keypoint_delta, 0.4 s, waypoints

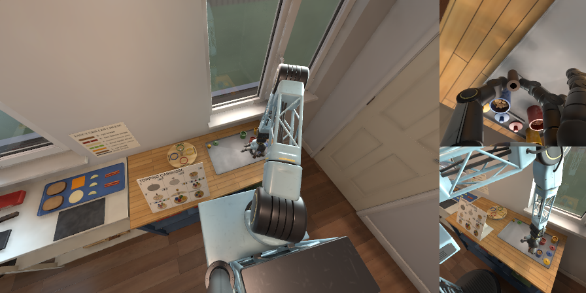R 297 1093 662, 0 100 0, -86 0 51, 19, tips 0 -21 175, 30 109 169, 0 21 177, -30 110 169. Base. Camera 1169, 0 83 56, 100 0 0

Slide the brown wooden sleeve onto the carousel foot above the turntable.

R410480500487500508513500492t500508497i500488507m500490496r500497502 B500500500
